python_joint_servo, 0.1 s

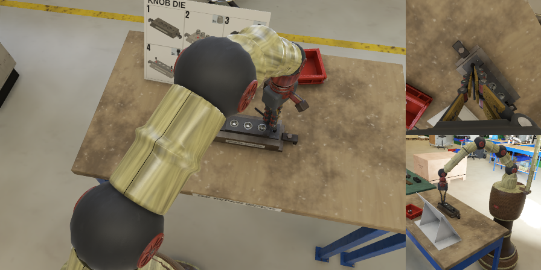R joints 28 40 22 72 -3 46 -74, 634 -326 88, -3 -3 -100, -75 67 1, 5. Torso joints 310. Base. Camera 89 -196 968, 47 8 -88, 13 -99 -2
arm.servo_j([0.483, 0.706, 0.379, 1.263, -0.051, 0.807, -1.290])
arm.gripper.move(0.005)
torso.move(0.310)
base.move(0.000, 0.000, 0.000)

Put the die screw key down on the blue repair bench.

arm.servo_j([0.507, 0.685, 0.385, 1.281, 0.018, 0.785, -1.363])
arm.gripper.move(0.000)
